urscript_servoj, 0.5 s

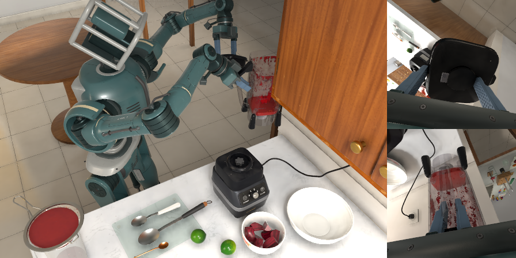R joints 117 10 -87 94 -102 71 -118, 497 104 389, 63 35 -70, -48 88 1, 16. L joints 109 92 -80 105 125 -95 -3, 360 378 332, 19 -53 -83, 49 78 -39, 90. Torso joints 490. Base. Camera 663 -986 1165, -24 71 -67, 95 30 -3
servoj([2.0429, 0.1782, -1.5219, 1.6355, -1.7837, 1.2342, -2.0521]) # right
rq_move(219) # right
servoj([1.9001, 1.5971, -1.3983, 1.8354, 2.1842, -1.6659, -0.0536]) # left
rq_move(46) # left
set_torso([0.490])
set_base([0.000, 0.000, 0.0000])

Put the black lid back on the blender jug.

servoj([1.9383, 0.0484, -1.6359, 1.5283, -1.9626, 1.1505, -1.9312]) # right
rq_move(255) # right
servoj([1.9011, 1.5967, -1.3964, 1.8391, 2.1845, -1.6646, -0.0498]) # left
rq_move(94) # left
set_base([0.000, 0.000, -0.0001])
